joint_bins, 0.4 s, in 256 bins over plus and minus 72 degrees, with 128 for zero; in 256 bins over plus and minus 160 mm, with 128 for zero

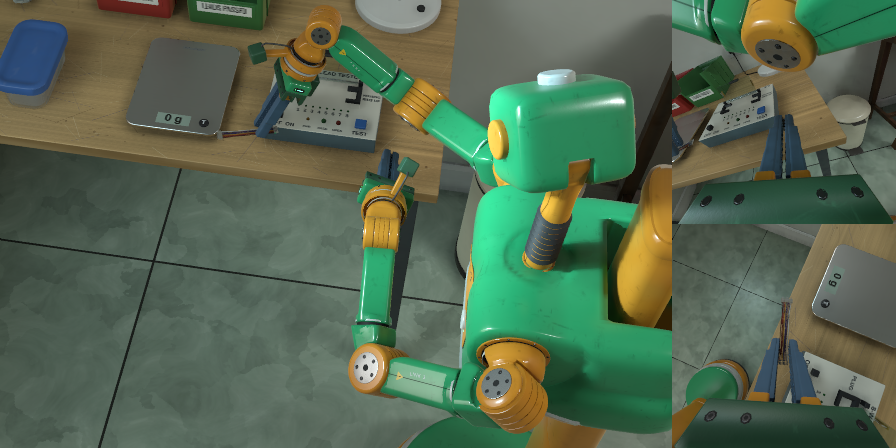R joints 69 44 -19 62 -124 103 -20, 492 -332 83, 40 18 -90, 31 -95 -5, 13. L joints 52 -14 -71 88 51 -43 163, 271 -299 84, 2 -93 -36, -97 7 -24, 3. Torso joints 606. Camera 259 811 1434, 5 -58 -81, -99 -14 4

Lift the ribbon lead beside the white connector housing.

106 170 135 186 176 125 196 1 149 136 127 143 126 123 117 0 130
